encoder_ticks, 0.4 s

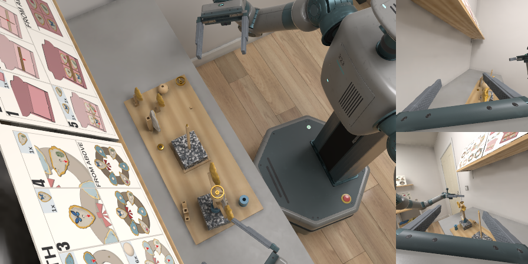R joints 13 34 31 139 -70 77 1, 429 -235 351, 41 91 -6, 86 -41 -30, 128. L joints 25 62 -16 108 -52 39 -42, 632 284 288, 53 -85 -7, -82 -53 23, 128. Torso joints 697. Base. Camera 728 412 1404, -12 -37 -92, -94 35 -1
2195,2440,2404,3627,1254,2922,2058,128,2335,2751,1863,3281,1452,2496,1576,128,697,0,0,2048

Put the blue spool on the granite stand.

2355,2450,2225,3604,1264,2887,2054,128,2335,2751,1863,3281,1453,2497,1576,128,697,0,0,2048
